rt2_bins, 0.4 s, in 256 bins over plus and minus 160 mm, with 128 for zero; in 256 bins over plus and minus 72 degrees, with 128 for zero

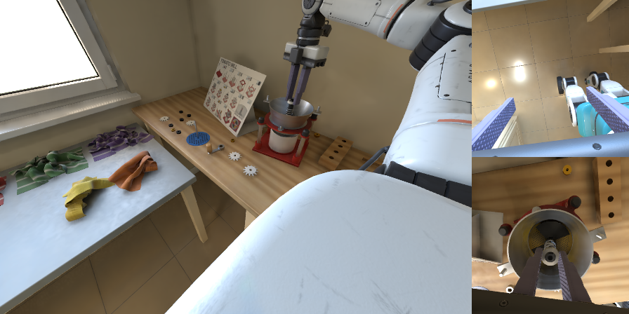R 375 -612 228, 0 0 -100, -96 29 0, 29. L 257 271 308, 0 0 -100, 0 -100 0, 128. Base. Head -46 43. Camera 128 -59 468, 51 -52 -68, -72 -70 0

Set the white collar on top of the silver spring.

0 128 128 112 128 128 128 212 128 128 128 128 128 128 0 128 128 128 128 128
